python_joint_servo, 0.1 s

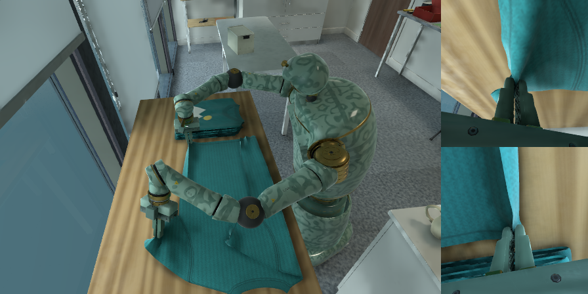R joints 117 13 -100 61 -112 105 -84, 663 -90 837, 1 0 -100, 99 14 1, 4. L joints 97 33 -54 62 93 -141 -47, 701 406 874, 13 41 -90, -92 39 5, 4. Torso joints 142. Base. Camera 456 806 1617, 5 -74 -68, -100 -3 -4
right.servo_j([2.050, 0.225, -1.746, 1.072, -1.960, 1.826, -1.458])
right.gripper.move(0.004)
left.servo_j([1.686, 0.583, -0.934, 1.086, 1.629, -2.468, -0.816])
left.gripper.move(0.004)
torso.move(0.142)
base.move(0.000, 0.000, 0.000)

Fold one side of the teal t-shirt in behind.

right.servo_j([2.061, 0.261, -1.732, 1.151, -1.975, 1.804, -1.404])
right.gripper.move(0.000)
left.servo_j([1.713, 0.620, -0.992, 1.197, 1.720, -2.582, -0.645])
left.gripper.move(0.006)
